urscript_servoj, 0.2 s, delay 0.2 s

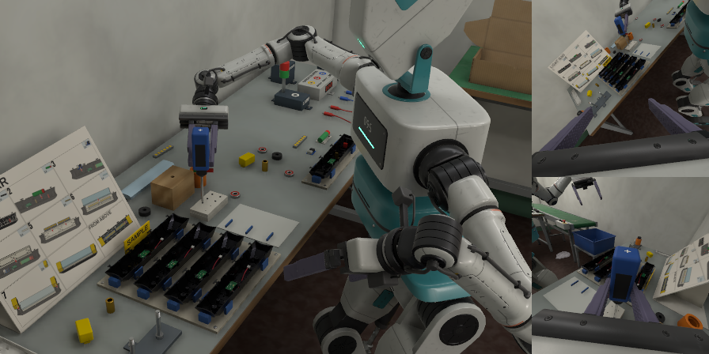R joints 99 73 -116 88 -18 61 -95, 487 -258 158, 17 88 -45, 98 -19 0, 42. L joints -21 68 62 112 119 -97 117, 350 381 288, 41 -62 -67, -91 -24 -34, 128. Torso joints 326. Base. Camera 641 1219 1009, -18 -84 -52, -98 20 3
servoj([1.7335, 1.2753, -2.0211, 1.5300, -0.3127, 1.0633, -1.6642]) # right
rq_move(172) # right
servoj([-0.3674, 1.1929, 1.0898, 1.9586, 2.0845, -1.7012, 2.0439]) # left
rq_move(0) # left
set_torso([0.326])
set_base([0.000, 0.000, 0.0000])

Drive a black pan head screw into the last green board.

servoj([1.7545, 1.2837, -2.0107, 1.5383, -0.3242, 1.0739, -1.6348]) # right
rq_move(192) # right
servoj([-0.3675, 1.1913, 1.0903, 1.9590, 2.0840, -1.7018, 2.0432]) # left
set_base([0.000, 0.000, -0.0001])
